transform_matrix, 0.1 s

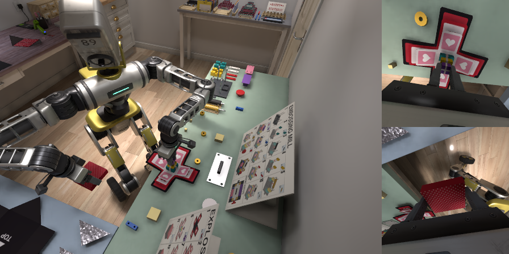R 310 -282 104, -12 28 -95, -92 -39 0, 86. L 434 12 62, 0 0 -100, 37 -93 0, 20. Base. Camera 832 -266 774, -50 48 -72, 67 74 2
right matrix: 0.371 -0.921 -0.120 0.310 -0.878 -0.390 0.279 -0.282 -0.304 0.001 -0.953 0.104; gripper: 0.086
left matrix: 0.931 0.366 0.001 0.434 0.366 -0.931 0.002 0.012 0.002 -0.001 -1.000 0.062; gripper: 0.020
base: 0.000 0.000 0.000

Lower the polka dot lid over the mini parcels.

right gripper: 0.084
left matrix: 0.931 0.366 0.001 0.434 0.366 -0.931 0.001 0.012 0.002 0.000 -1.000 0.056; gripper: 0.018
